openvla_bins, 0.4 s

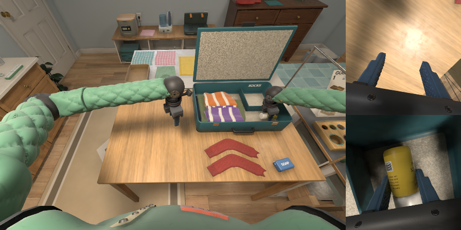R 619 7 977, 31 59 75, 1 79 -62, 41. L 6 18 757, 2 61 79, 35 74 -58, 60. Base. Head 0 52. Camera 1621, -2 -61 -79

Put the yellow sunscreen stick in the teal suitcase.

129 129 129 128 128 128 85 128 128 128 128 128 128 139 128 128 128 128 128
